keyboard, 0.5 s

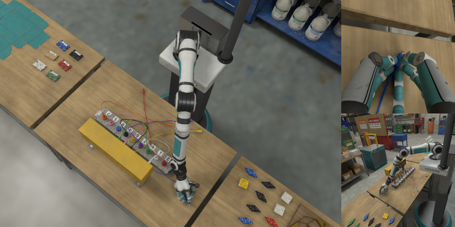R 206 1945 364, 26 72 -64, -97 21 -15, 16, tips 0 -16 147, 17 -6 147, 10 14 147, -8 13 146, -14 -6 146. Base. Camera 1965, 5 90 42, 100 -6 0

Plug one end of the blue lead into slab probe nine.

> a1 f2 x16 thumb 0 7 -4 index -9 4 -6 middle -5 -7 -6 ring 7 -9 -6 little 10 3 -6
